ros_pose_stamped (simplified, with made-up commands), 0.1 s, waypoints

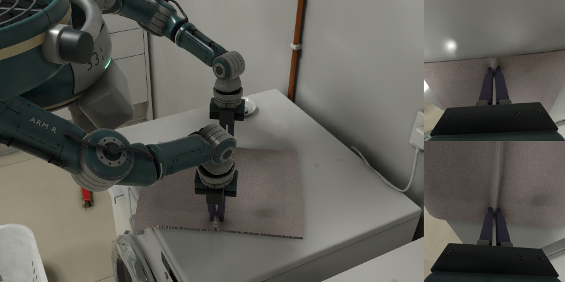R 322 89 17, -4 20 -98, 98 21 0, 6. L 273 321 16, 2 -5 -100, 98 21 1, 5. Camera 551 -658 772, -25 77 -58, 95 31 1
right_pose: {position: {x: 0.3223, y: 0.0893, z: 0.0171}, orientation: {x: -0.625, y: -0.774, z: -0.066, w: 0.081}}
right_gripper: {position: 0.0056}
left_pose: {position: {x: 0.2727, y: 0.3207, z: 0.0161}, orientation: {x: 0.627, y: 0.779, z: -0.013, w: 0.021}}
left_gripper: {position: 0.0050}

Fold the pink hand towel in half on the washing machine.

right_pose: {position: {x: 0.3189, y: 0.0872, z: 0.0281}, orientation: {x: -0.623, y: -0.775, z: -0.069, w: 0.078}}
right_gripper: {position: 0.0057}
left_pose: {position: {x: 0.2706, y: 0.3204, z: 0.0271}, orientation: {x: 0.625, y: 0.780, z: -0.014, w: 0.020}}
left_gripper: {position: 0.0033}
